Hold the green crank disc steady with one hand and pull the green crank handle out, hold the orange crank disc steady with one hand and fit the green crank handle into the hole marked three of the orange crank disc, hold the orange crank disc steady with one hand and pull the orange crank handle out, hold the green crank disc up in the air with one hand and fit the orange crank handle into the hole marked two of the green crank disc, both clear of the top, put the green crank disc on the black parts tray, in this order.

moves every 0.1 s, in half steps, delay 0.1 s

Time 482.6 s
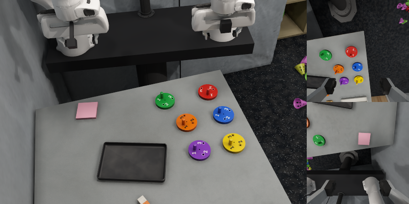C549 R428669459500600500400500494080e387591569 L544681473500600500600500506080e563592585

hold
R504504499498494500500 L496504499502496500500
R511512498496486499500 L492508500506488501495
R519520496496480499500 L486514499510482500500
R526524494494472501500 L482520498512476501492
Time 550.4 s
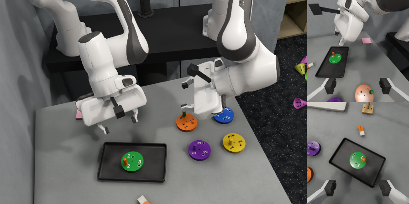C549 R459706400523583449408500460080e423613522 L507696421410543507507500600080e566612519

hold
hold
hold
hold
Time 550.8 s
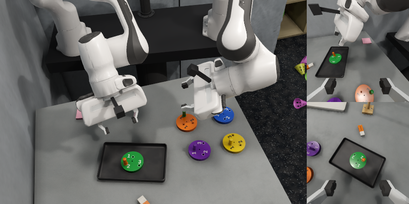C549 R459706400523583449408500460080e423613522 L507696421410543507507500600080e566612519

hold
hold
hold
hold
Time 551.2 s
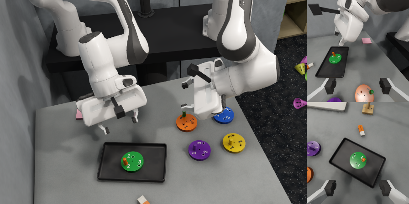C549 R459706400523583449408500460080e423613522 L507696421410543507507500600080e566612519

done
